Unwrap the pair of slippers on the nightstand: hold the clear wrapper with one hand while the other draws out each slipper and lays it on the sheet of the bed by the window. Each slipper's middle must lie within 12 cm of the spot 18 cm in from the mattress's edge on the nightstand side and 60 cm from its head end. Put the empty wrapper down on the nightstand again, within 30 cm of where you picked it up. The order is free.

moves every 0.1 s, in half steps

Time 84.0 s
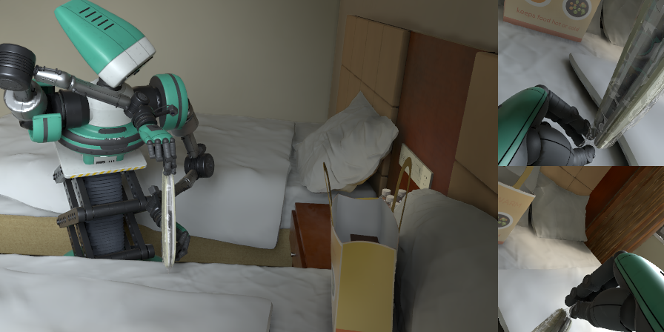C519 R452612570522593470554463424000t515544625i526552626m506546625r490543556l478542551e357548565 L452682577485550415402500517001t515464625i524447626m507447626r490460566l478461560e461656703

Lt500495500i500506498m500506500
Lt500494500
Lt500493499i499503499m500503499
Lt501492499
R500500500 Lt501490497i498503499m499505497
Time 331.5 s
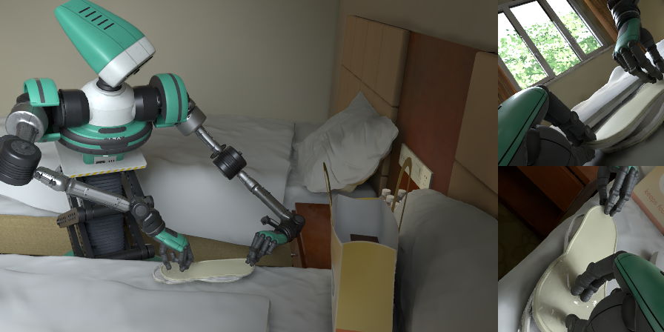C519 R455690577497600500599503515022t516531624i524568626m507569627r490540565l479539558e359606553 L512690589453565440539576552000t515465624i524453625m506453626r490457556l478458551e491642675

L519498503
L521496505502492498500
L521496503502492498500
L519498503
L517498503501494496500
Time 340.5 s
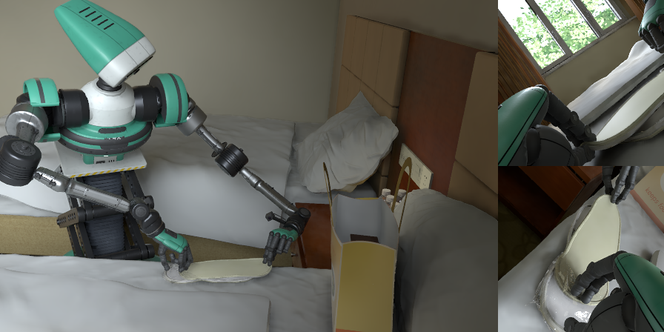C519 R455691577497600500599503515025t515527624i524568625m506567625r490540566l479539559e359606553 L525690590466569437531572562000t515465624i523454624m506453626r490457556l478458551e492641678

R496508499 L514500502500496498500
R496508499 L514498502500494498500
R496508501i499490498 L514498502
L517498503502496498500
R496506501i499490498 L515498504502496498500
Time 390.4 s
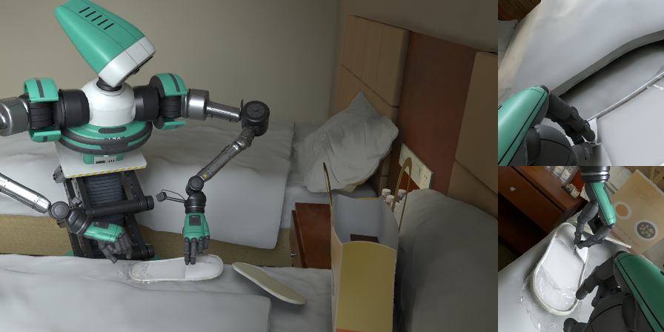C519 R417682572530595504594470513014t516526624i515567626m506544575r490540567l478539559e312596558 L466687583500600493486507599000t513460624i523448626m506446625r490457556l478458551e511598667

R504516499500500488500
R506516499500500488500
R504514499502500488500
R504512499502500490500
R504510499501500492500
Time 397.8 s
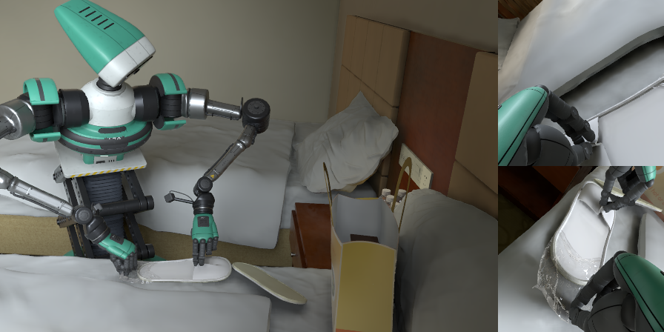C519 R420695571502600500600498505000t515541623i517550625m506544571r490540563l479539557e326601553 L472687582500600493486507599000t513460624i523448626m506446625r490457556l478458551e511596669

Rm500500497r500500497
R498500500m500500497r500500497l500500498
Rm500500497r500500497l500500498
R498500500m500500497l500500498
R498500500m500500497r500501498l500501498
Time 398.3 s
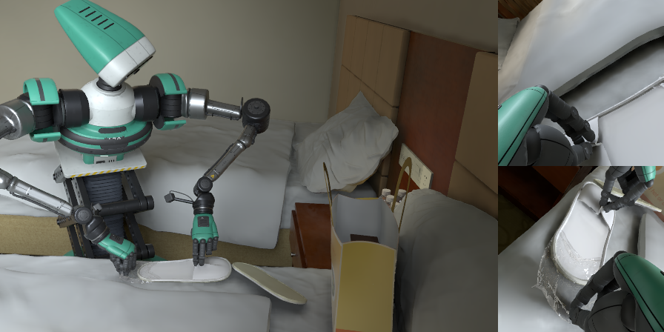C519 R420695571503600500600497505000t514541624i517550625m506544566r491540559l479540553e326601553 L472687582500600493486507599000t513460624i523448626m506446625r490457556l478458551e511596669

Rm500500497r499501498l500501498
hold
Rm500501498r499501499l500501499
hold
Rr500502499
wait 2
R500496500
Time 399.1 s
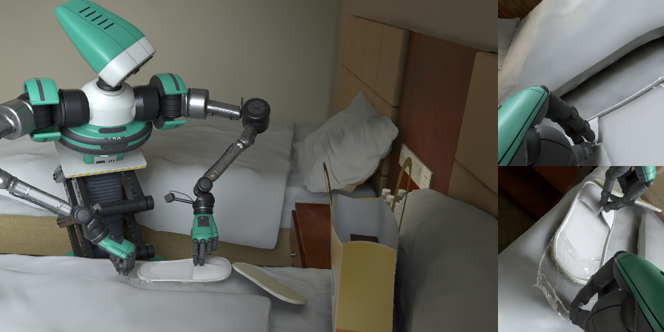C519 R419695571503600500600497505000t514541624i517550625m506545563r490543556l478542551e325601553 L472687582500600493486507599000t513460624i523448626m506446625r490457556l478458551e511596669

R500492500
R500490500e502486498
R498488500
R500486500
R500486500
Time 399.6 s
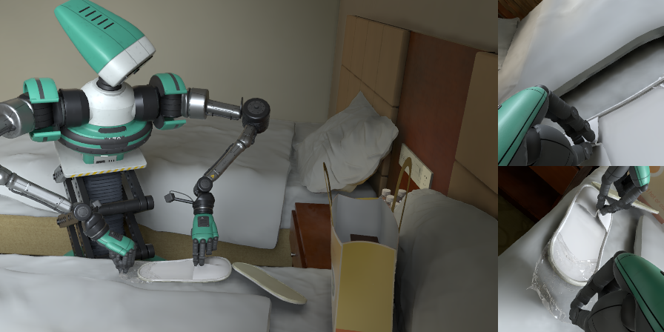C519 R419692571503600500600497505000t514541624i517550625m506545563r490543556l478542551e325598553 L472687582500600493486507599000t513460624i523448626m506446625r490457556l478458551e511596669

R500486500
R500488500
R500492500
hold
hold
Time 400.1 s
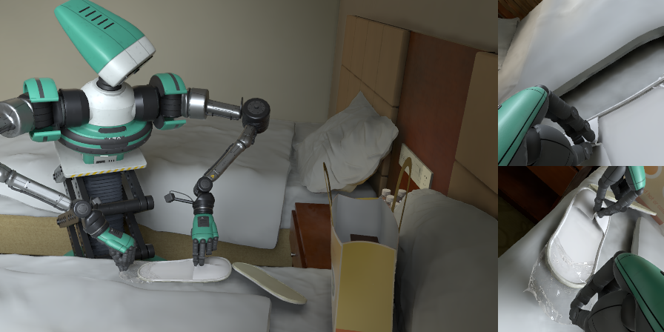C519 R419690571503600500600497505000t514541624i517550625m506545563r490543556l478542551e325597553 L472687582500600493486507599000t513460624i523448626m506446625r490457556l478458551e511596669

R494496501503500491500 L500496500
R490492502503500481500t502508497i501493497m500500502r500499502l500500501 L500492500
R486490500504502473500t501495500i499507500m500499505r500499504l501497503 L500488500
R486490500505502469500t501487501i498516501m500497508r500497507l501498507 L498488500
R483492505507500465500t500486501i498516501m500499508r500498507 L500490500
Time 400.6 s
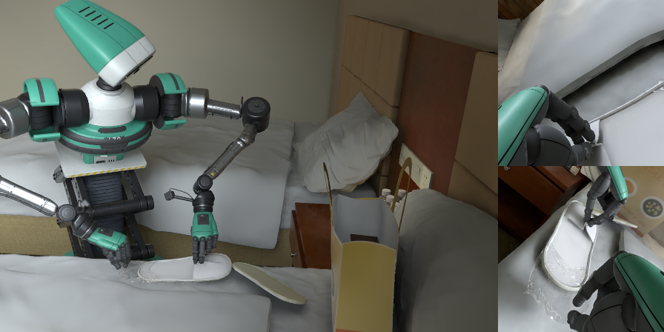C519 R417688572523597503597477504003t515533624i516560625m507543569r490540562l479539556e314601557 L472685582500600493486507599000t513460624i523448626m506446625r490457556l478458551e511595669

R483494509504500463500t500490501l500500504 L500490500
R482498513504502463500t500496500m500501503 L500490500
R482500515505502465500r500500502l500500501 L500488500
R482502517505500465500e456548553 L500490502
R482504517504500463500e470538543 L500490502
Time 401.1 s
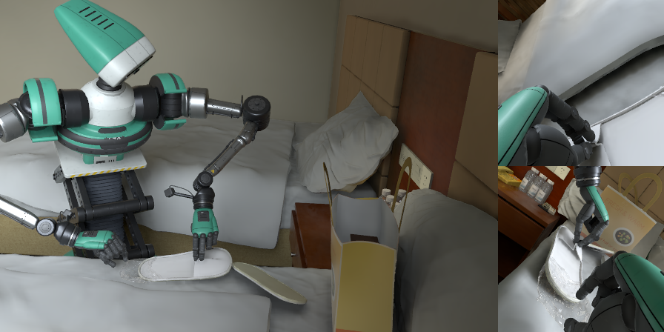C519 R414687576552585507585448503014t515527624i515567626m507544574r490540566l478539559e298614571 L472683582500600493486507599000t513460624i523448626m506446625r490457556l478458551e511594670

R484506517503502465500
R486506514503502467500
R492510513502502473500
R495512509503500481500
R499514506502500490500
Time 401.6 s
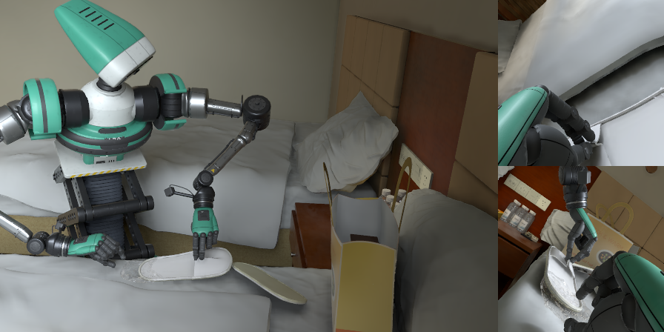C519 R412689579570571509571430500014t515527624i515567626m507544574r490540566l478539559e296621577 L472682582500600493486507599000t513460624i523448626m506446625r490457556l478458551e512594670

R501514504
R502512502
R502510502
hold
R500502500
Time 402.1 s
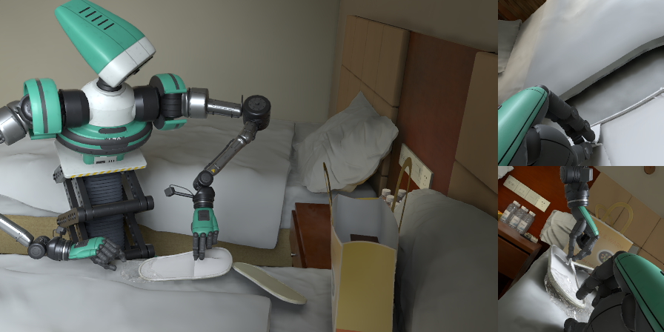C519 R412692579571570509570429500014t515527624i515567626m507544574r490540566l478539559e297624578 L472682582500600493486507599000t513460624i523448626m506446625r490457556l478458551e512594670

hold
R500500500
hold
R508500499
R516500498
R520498497
R520498497
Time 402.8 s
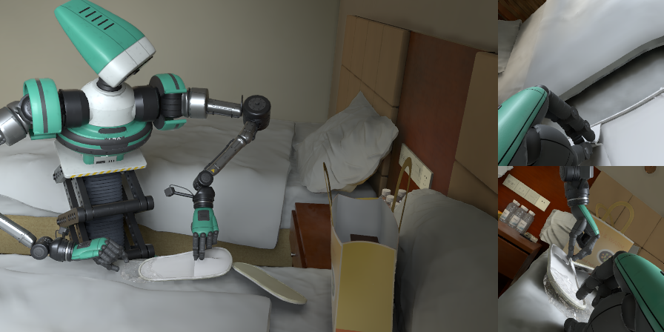C519 R415692579571570509570429500014t515527624i515567626m507544574r490540566l478539559e299625577 L472682582500600493486507599000t513460624i523448626m506446625r490457556l478458551e512594670

R522498497
R522500497
R519500495
R517500495
R512498498
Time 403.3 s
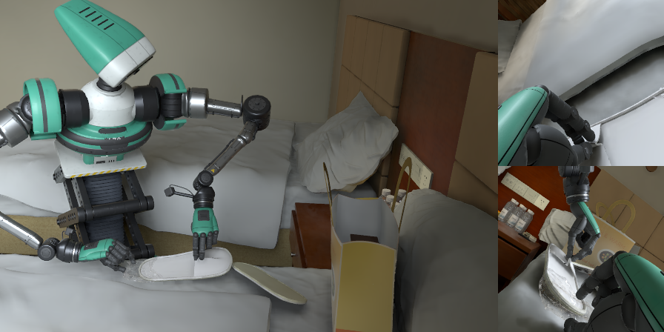C519 R420692578571570509570429500014t515527624i515567626m507544574r490540566l478539559e302628576 L472682582500600493486507599000t513460624i523448626m506446625r490457556l478458551e512594670

hold
hold
hold
hold
R506500501
R512500500
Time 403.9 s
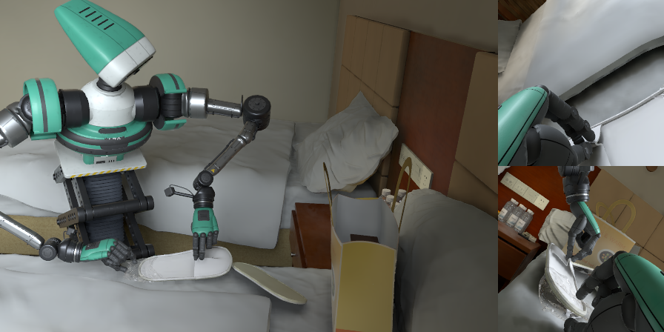C519 R421692578571570509570429500014t515527624i515567626m507544574r490540566l478539559e302628576 L472682582500600493486507599000t513460624i523448626m506446625r490457556l478458551e512594670

R516500500
R514498500
R508498501
hold
R500500500
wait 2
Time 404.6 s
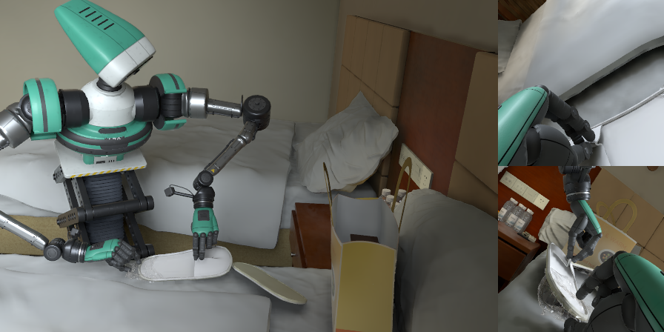C519 R424692577571570509570429500014t515527624i515567626m507544574r490540566l478539559e304630576 L472682582500600493486507599000t513460624i523448626m506446625r490457556l478458551e512594670

R490498500 L500494500
R480498501 L500488500
R474500502 L500484500
R476500502 L498484500
R486500500 L500484500
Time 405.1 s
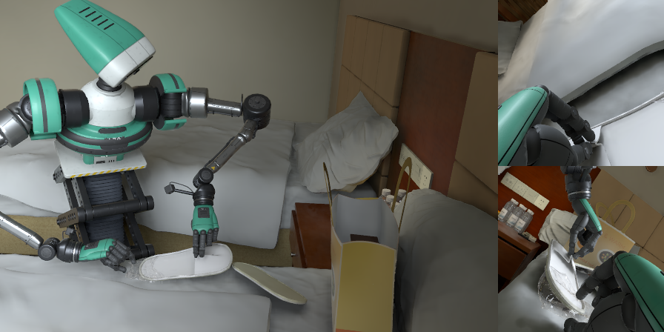C519 R419692578571570509570429500014t515527624i515567626m507544574r490540566l478539559e301627576 L472680582500600493486507599000t513460624i523448626m506446625r490457556l478458551e512593671

L500484500
L500484500
L500486500
hold
L500496500
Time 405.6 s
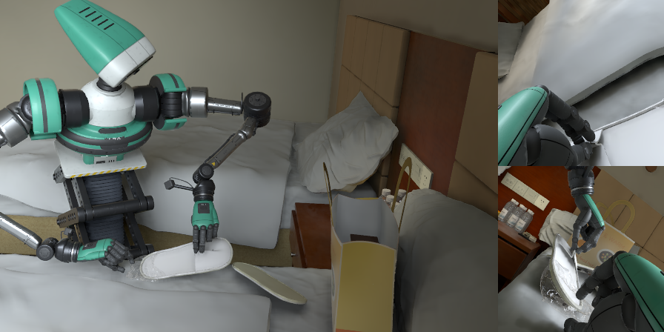C519 R419692577571570509570429500014t515527624i515567626m507544574r490540566l478539559e301627576 L472677582500600493486507599000t513460624i523448626m506446625r490457556l478458551e512592672

hold
hold
hold
hold
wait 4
R490498500 L502498502499500508500e501494508
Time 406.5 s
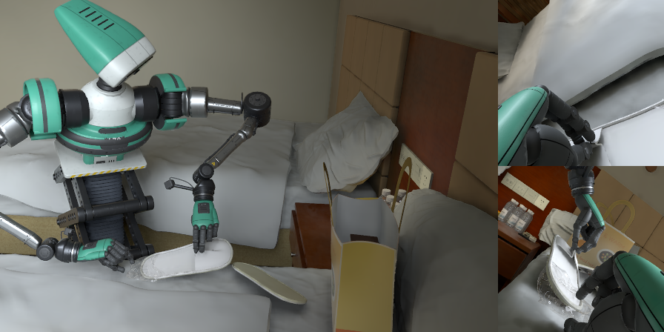C519 R419692577571570509570429500014t515527624i515567626m507544574r490540566l478539559e301627576 L472676582500600493486507599000t513460624i523448626m506446625r490457556l478458551e512591672

R480498501 L504496501497500519500e501492518
R474498502 L504496501497500523500
R474498500 L504496501497500523500e502506526
R476498500 L504500501498500525500
R478498499 L504500501498500525500
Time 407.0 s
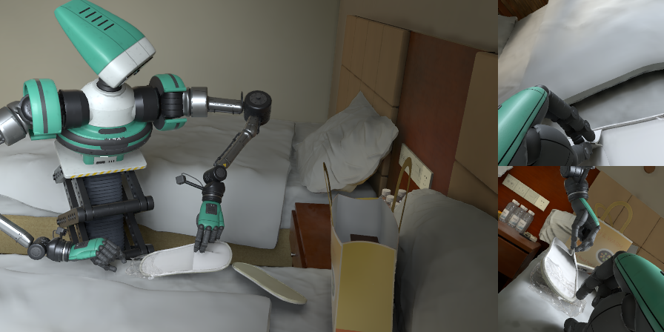C519 R413692578571570509570429500014t515527624i515567626m507544574r490540566l478539559e297624577 L472676582482598491485506599000t513460624i523448626m506446625r490457556l478458551e512592678

L504496499497500523500
R494500501 L504496501497500523500e498506514
L504498501497500523500
L504498501497500523500e500504512
hold
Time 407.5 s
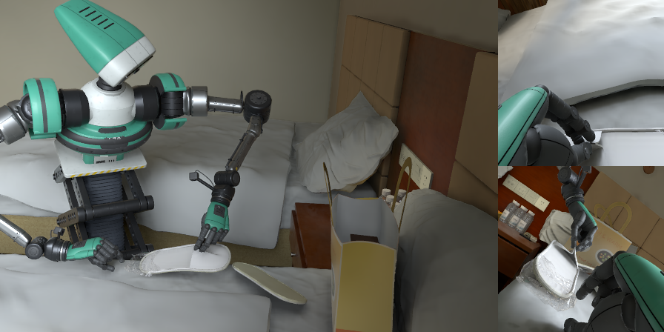C519 R411691578571570509570429500014t515527624i515567626m507544574r490540566l478539559e297623577 L473675582461591489483505598000t513460624i523448626m506446625r490457556l478458551e512592681

L502498500499500504500
hold
hold
hold
hold
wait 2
